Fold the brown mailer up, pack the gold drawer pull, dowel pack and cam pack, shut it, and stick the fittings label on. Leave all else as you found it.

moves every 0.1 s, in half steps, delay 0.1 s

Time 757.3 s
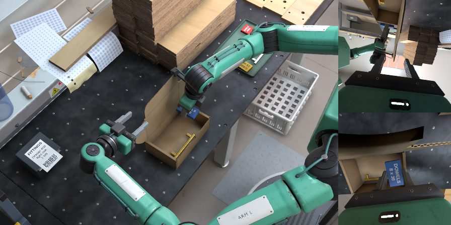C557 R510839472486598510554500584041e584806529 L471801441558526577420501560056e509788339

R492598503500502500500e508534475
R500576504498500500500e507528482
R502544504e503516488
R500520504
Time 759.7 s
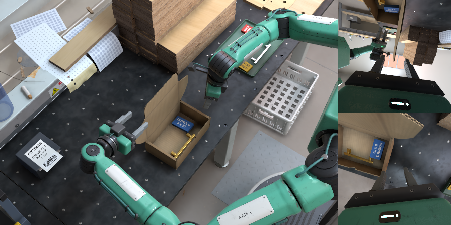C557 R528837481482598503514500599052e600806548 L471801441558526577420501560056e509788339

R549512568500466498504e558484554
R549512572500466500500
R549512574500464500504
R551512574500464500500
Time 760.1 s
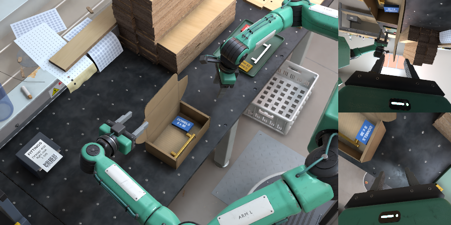C557 R541839496482598497484500599063e615803561 L471801441558526577420501560056e509788339

R551512574500466500503
R549514574500466500500
R549514574502464500504
R549512574502464500500
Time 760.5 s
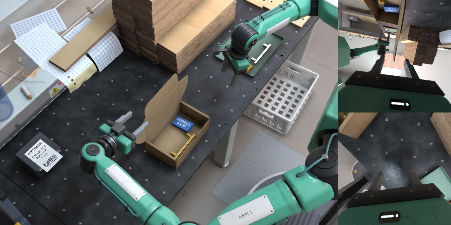C557 R551841510483598493462500593066e633800571 L471801441558526577420501560056e509788339

R549512574500464498504
R551514576500464498500
R551514576500464500504
R549514574500466500500
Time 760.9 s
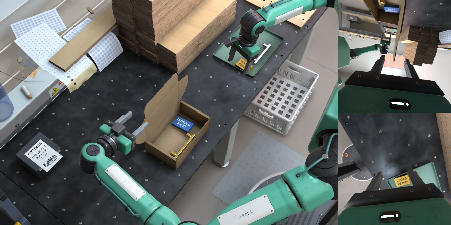C557 R563844528486598489436500577078e651794577 L471801441558526577420501560056e509788339

R545512570502468500500e555470510
R529508544500478500500e530478506
R509504517500492500500
hold
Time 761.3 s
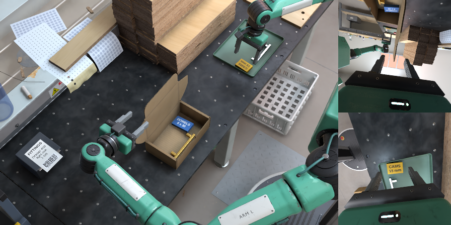C557 R571845539489598486422500563078e664788579 L471801441558526577420501560056e509789339

hold
R498542502500510498500
R498576500500516498500
R500570500498512498500
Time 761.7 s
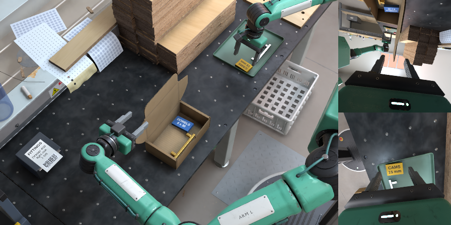C557 R571851538489599487425500567078e664789579 L471801441558526577420501560056e509789339

R500542502
R498526504
R500522502
R500516502
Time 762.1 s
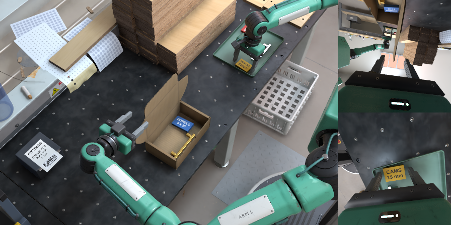C557 R571859538489599487428501569078e663793577 L471801441558526577420501560056e509789339

hold
hold
R500502504500500500479
hold
hold
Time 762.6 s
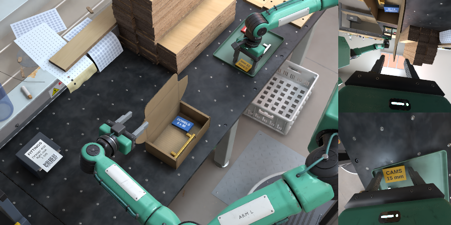C557 R571861538489599487428501569070e664794577 L471801441558526577420501560056e509789339

hold
R498492502
R498470502
R500454502
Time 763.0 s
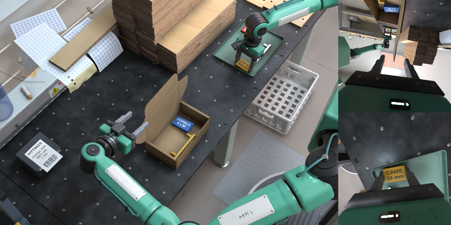C557 R571860538489599487428501569059e663794577 L471801441558526577420501560056e509789339

R502450502
R500462502
R500484502
hold
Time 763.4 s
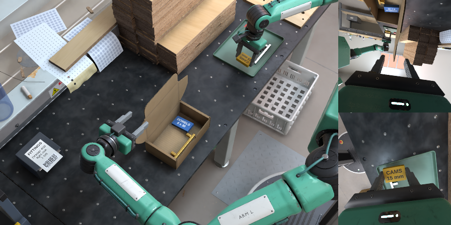C557 R571850538489599487428501569059e664790578 L471801441558526577420501560056e509789339

hold
R480476476500514500500
R462450449500528500500
R451454436500534500500e422510494
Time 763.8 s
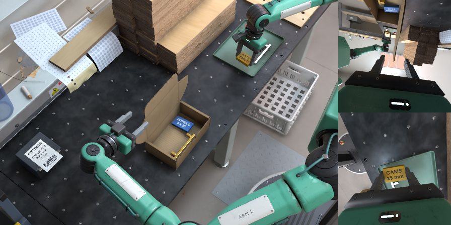C557 R569847536488599488431501572059e662791578 L471801441558526577420501560056e509789339

R451472434498536500500e415514488
R455488436498536500500
R456496441498536500500
R456498441498536500500
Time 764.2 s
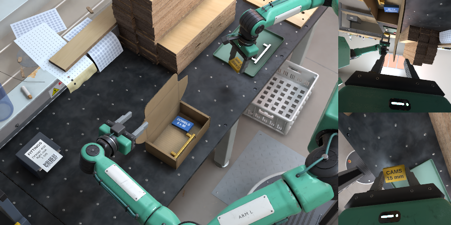C557 R559840522485599492452500588059e646794576 L471801441558526577420501560056e509789339

R454498438500536500500
R454498438500536500500
R454496440498536500500
R456496441498536500500
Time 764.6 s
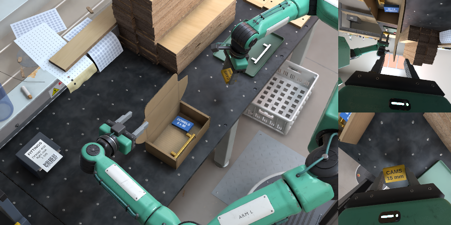C557 R549839508484599496477500597059e630799570 L471801441558526577420501560056e509788339

R456496441500536500500
R454498438500536500500
R452498438498536502500
R450498438498536500500
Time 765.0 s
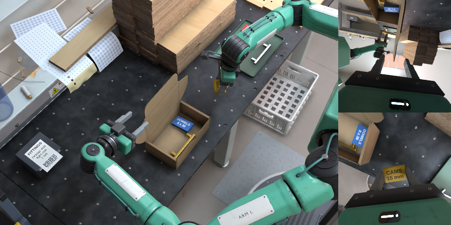C557 R540838494483599501504500600059e613804560 L471801441558526577420501560056e509788339

R445498436500536500500e413504427
R433500435500530500500e412496421
R427502434500524500500
R422502436498522500500
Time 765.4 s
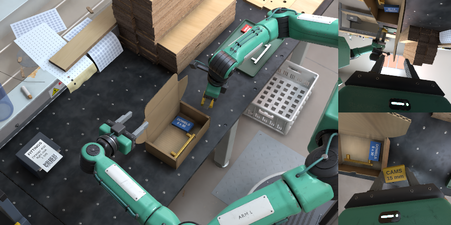C557 R527837480484599505530500595059e597805546 L471801441558526577420501560056e509788339

R420502436498520502500
R420502436500520502500
R420502436500520502500
R419502436498520502500
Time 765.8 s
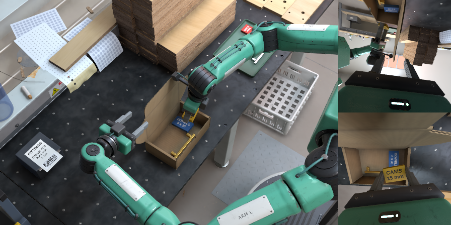C557 R510837465485599508545500589059e582804528 L471801441558526577420501560056e509788339

R422508440498520500500e445472398
R437538453500516500500e460482411
R458570469500510502500
R479592488
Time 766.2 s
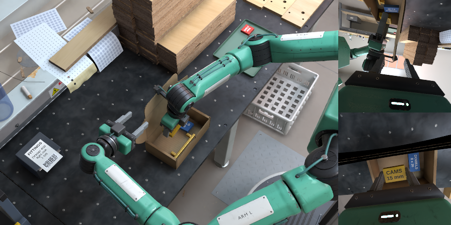C557 R495840452487599510557500582059e572800509 L471801441558526577420501560056e509788339

R492598499
R500576506
R502546504
R500520504
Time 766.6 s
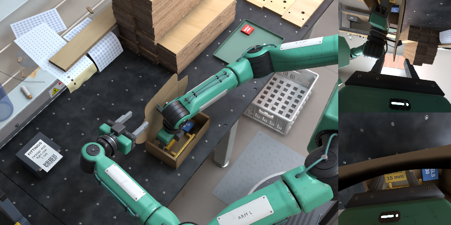C557 R492858450486599510559500581059e574806503 L471801441558526577420501560056e509788339

R500508504500500500508
hold
hold
hold
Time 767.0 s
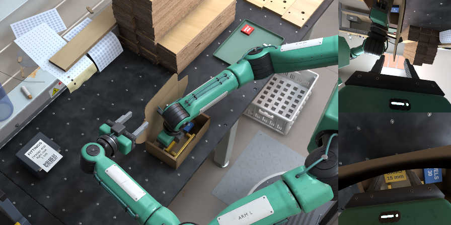C557 R492861450486598510559500581067e574807502 L471801441558526577420501560056e509788339

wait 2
R500456504
R502410504e480458505
R505392508498494502500e481450517
R513404517498488504495e490462527
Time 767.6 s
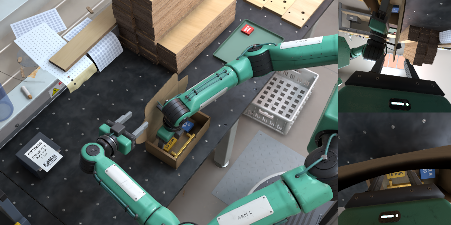C557 R492851450486598510559500581067e573804504 L471801441558526577420501560056e509788339

R524428528500476506500e503478542
R531452536499468508497e516492555
R535468541497464510500e524498562
R535476543497464510496
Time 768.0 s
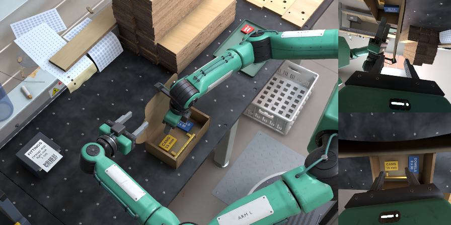C557 R497834455480598506545504589059e574799516 L471801441558526577420501560056e509788339

R535478541497464510500
R533476541499464510497
R533476541499464510500
R535476541497464510496
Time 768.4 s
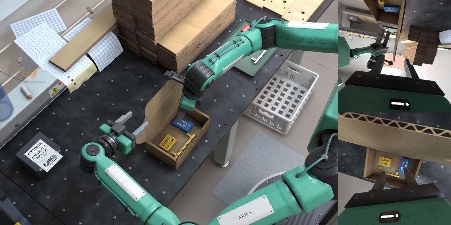C557 R504829463471596498518507598052e582799531 L471801441558526577420501560056e509788339

R535478541497464510500
R533476541497464510500
R531476540499464510500
R527476542499464510496
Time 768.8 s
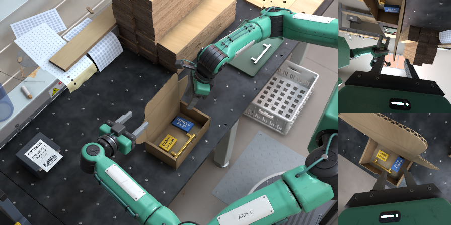C557 R512823471466593488491510599048e592799545 L471801441558526577420501560056e509788339

R519478544497464510500
R511480545497464508500
R501480546497464510500
R492480548499464510500
